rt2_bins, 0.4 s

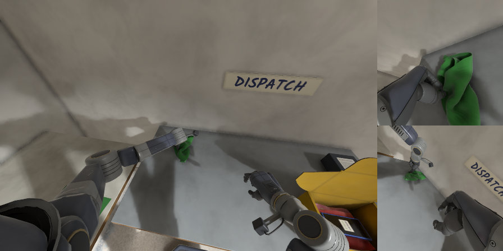R 378 -169 170, 31 9 -95, 88 37 32, 14, tips 14 27 124, 15 68 125, 6 43 74, -10 40 66, -21 39 60. L 635 181 20, -1 0 -100, -87 -49 1, 0, tips 15 -37 125, 17 -52 126, 6 -45 63, -10 -41 57, -22 -42 51. Base. Head 10 42. Camera 116 15 687, 73 13 -67, 17 -98 0

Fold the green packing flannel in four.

0 128 128 128 128 128 128 219 128 128 128 128 128 128 128 128 128 128 128 128 128 128 128 126 123 160 134 116 117 255 128 128 128 128 128 128 128 128 128 129 127 128 128 128 128 128 128 128 128 128
